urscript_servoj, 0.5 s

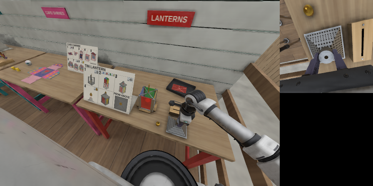R joints 78 91 -91 131 -90 88 -42, 597 -81 869, 0 0 -100, 100 8 0, 37. Torso joints 612. Base. Camera 244 33 1406, 64 28 -71, 40 -92 0
servoj([1.3638, 1.5945, -1.5823, 2.2777, -1.5627, 1.5421, -0.7342])
rq_move(169)
set_torso([0.612])
set_base([0.000, 0.000, 0.0000])

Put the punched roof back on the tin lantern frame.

servoj([1.3639, 1.6855, -1.4013, 2.2548, -1.3772, 1.6238, -0.7412])
rq_move(192)
set_base([0.000, 0.000, -0.0001])
